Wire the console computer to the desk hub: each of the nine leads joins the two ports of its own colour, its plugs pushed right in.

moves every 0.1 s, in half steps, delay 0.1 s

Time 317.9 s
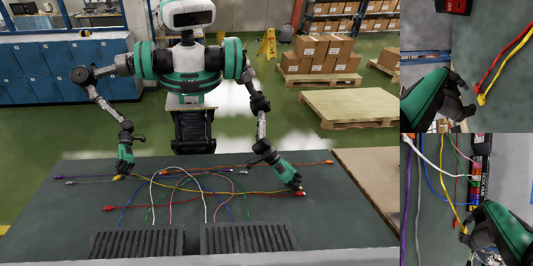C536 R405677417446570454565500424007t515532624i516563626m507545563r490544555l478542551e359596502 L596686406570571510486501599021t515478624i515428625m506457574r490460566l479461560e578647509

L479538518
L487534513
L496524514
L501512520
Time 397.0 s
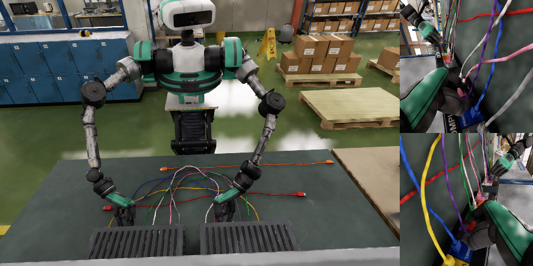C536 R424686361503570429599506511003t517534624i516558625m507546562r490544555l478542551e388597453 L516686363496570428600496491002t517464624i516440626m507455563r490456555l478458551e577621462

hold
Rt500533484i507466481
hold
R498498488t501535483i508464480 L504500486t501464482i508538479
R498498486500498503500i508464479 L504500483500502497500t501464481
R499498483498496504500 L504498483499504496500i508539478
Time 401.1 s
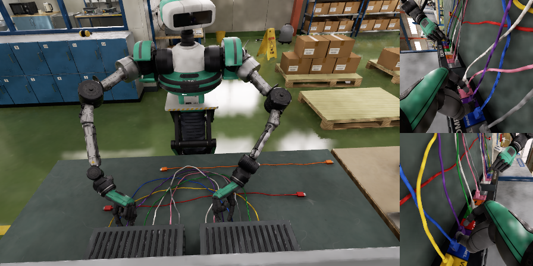C536 R424684363501571429600503504011t522529623i515564625m507546563r490544555l478542551e383596458 L516680369501570429600498500012t514473625i515435625m507457570r490459563l478460557e587611465

R500448547500508494500t495501501i500499500m500497505l500499503 L550466563501480502500t501497500
R509450558500514497500t495501500m500499505r500498506l501498506 L571484560501474502500i500501500r500500502l501500501
R518466565500522500500t496500500m500500503r500499503l501500503 L586496553500468500500r500501501
R523486564500528500500m500500502l500500503 L592504551500466500500r500501501
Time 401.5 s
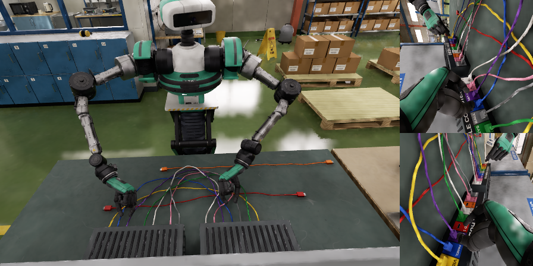C536 R424676371498571429600500497008t518530624i515564625m507543567r490541560l478540555e374590465 L525674381509571430599500513009t515470625i515436625m506457574r490459565l478460558e597611476

R525498558502530499500m500500502r500500502l500500502 L594506549500466500500l500501501
R524504553502530499500m499500502 L594506549502466499500
R524504550500530500500t499500500m499500502r500500502 L591506549502466499500
R524506550498532501500m500500502r500500502l501500501 L591506549500466500500
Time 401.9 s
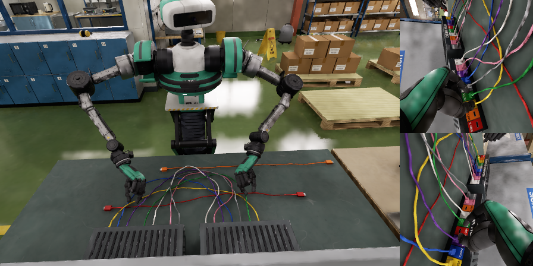C536 R429675384483571432597499475008t516530624i515564625m507543570r490541563l478540558e368594476 L546675392526571435593500537008t515470625i515436625m506457574r490460566l479461560e605611493

R524506550498532501500m500500502r500500502 L592506548500466500500
R524504550500532500500m500500502 L594506549500466500500
R524504550500532500500m500500502r500499501l500499501 L591506549502466499500e521444535
R524506550500532500500m500500502 L591506549502466499500
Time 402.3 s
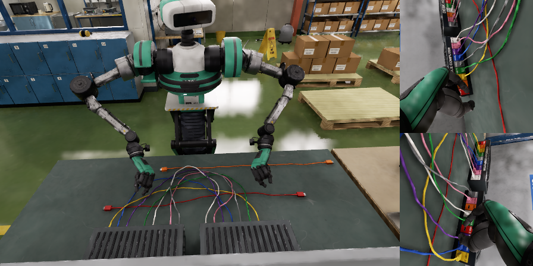C536 R434676395467571438588500453008t515530624i515564625m506543572r490541565l479540559e367601480 L567677403542571443580500559008t515470625i515436625m506457574r490460566l479461560e611604506

R523508549500532500500m500501502r500500501 L592506548500466500500
R523506549501532502500e522528479 L592506548500466500500
R524506550500532503500e526530475 L592506548500466500500
R523506549500532503500 L594506549502466499500
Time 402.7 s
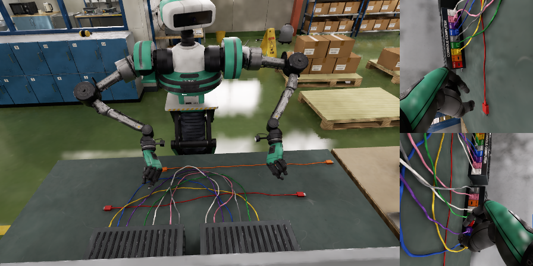C536 R438678407454571447575499434008t515530624i515564625m506543574r490540566l478539560e370607477 L587678413555571455563500577008t515470625i515436625m506457574r490460566l479461560e614591509

R523506549500532500500 L594506549502464499500
R521506550500532500500 L592506548500464500500
R522506552501532502500 L592506548500466500500
R524506550501532502500 L594506549502468499500
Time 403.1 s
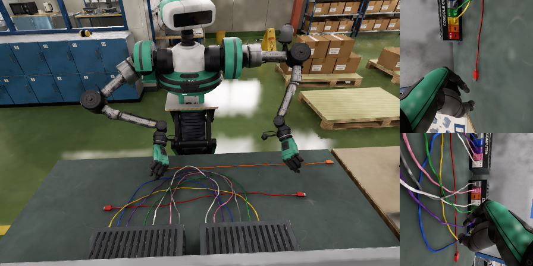C536 R443679418443571459558499418008t515530624i515563625m506544574r490540566l478539560e377616473 L608679424564571471542500591008t515470625i515436625m506457574r490460566l479461560e614580510

R524508550501532502500 L594508549502468499500
R524510553500532503500e554546486 L592514548500470500500
R523514556500532503500e555546491 L592516548500474500500
R521514547500526500500e547540497 L577516539502480499500
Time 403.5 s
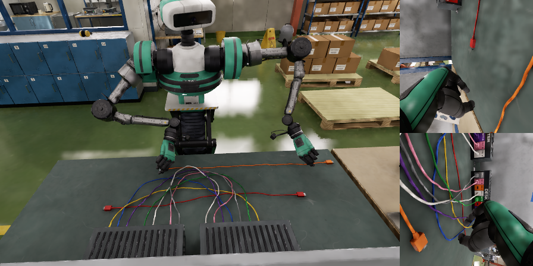C536 R448681429435571474537500407008t515530624i516563625m506544574r490540566l478539560e388626470 L628681435569571486520500598008t515470625i515436625m506457574r490460566l479461560e614575510

R517514538500518500500 L554510527502486499500
R513512531500514500500 L539508522500488500500
R517510527502512499500e526554549 L539508522499490498500
R513512528500514500500e526578596 L542510522502490499500
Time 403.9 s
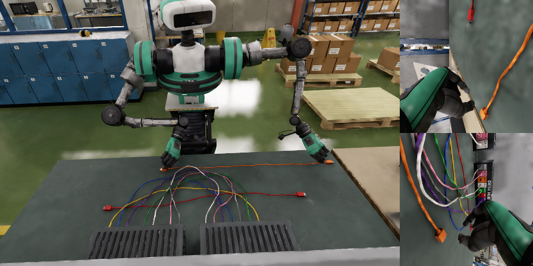C536 R452684439431571484522499402008t515530624i516563625m506544574r490540566l478539560e396633470 L642684442570571495508500600008t515470625i515436625m506457574r490460566l479461560e613575511

R509514532500516503500e528572602 L545510522502488499500
R506512529500512503500e527548576 L539506522500490500500
R504508515e515522540 L520504512
L504502502500498500500
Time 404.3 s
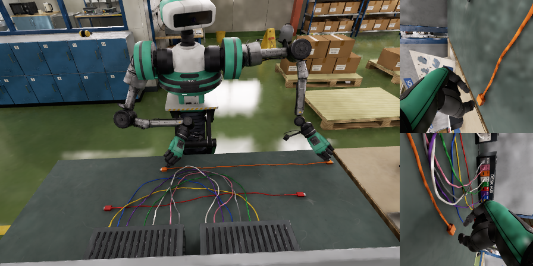C536 R455687446430571492511500401008t515530624i516563625m506544574r490540566l478539560e402648490 L652686448571571501500500600008t515470625i515436625m506457574r490460566l479461560e614576511

L499500498
hold
R501502502500500503500i500499500 L497502500500500497500t500498499i500503500
R506510500499498508500t501507498i501492498m500500499r500500499l501501499 L493510498499500490500t501492498i501506499l500500499
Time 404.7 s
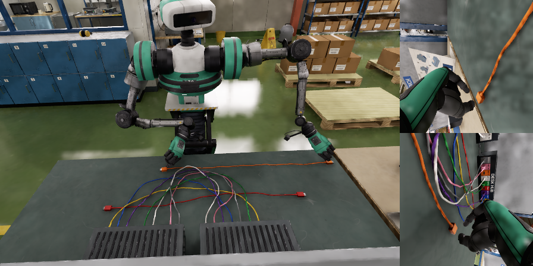C536 R455687445430571492512500401008t515530624i516563625m506544574r490540566l478539560e403648490 L652687447571571501499500600008t515470625i515436625m506457574r490460566l479461560e614577511

R512520498497496513500t500500501i500499500m499500500r500500499l501500500e524512504 L489520499498498486500t500499500i499500500l501500500
R516524497497494515500t500505499i500495499m500500499e530516514 L486524499500496482500t500495499i500505499
R514526498499494517500t502517494i503484494m500500497r500500498l500500498e531516518 L487524497501496483500t501484494i502516494m500500497r500500498l500499498
R509526498497496513500t500501500i499500500m501500500r500500501l500501500e524512516 L490524498500498487500t499500500i500501500m500500501r500500501l500499500
